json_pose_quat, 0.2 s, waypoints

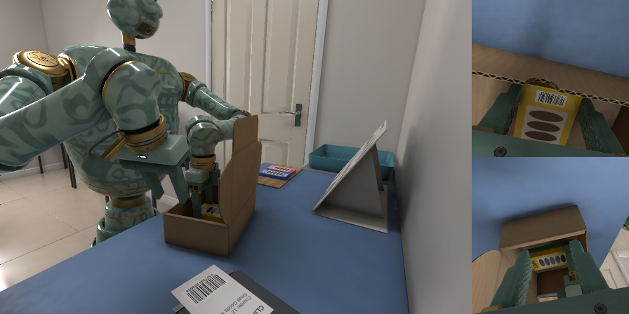R 512 -203 154, -11 40 -91, -96 -27 0, 44. L 437 -32 35, 0 0 -100, -28 96 0, 61. Base. Camera 841 -467 328, -55 80 -24, 82 57 2
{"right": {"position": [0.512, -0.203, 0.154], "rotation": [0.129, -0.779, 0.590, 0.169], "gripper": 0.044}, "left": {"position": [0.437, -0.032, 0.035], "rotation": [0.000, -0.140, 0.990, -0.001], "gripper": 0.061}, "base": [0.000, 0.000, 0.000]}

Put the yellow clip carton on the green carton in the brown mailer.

{"right": {"position": [0.512, -0.202, 0.154], "rotation": [0.130, -0.779, 0.591, 0.168]}, "left": {"position": [0.437, -0.031, 0.033], "gripper": 0.074}}
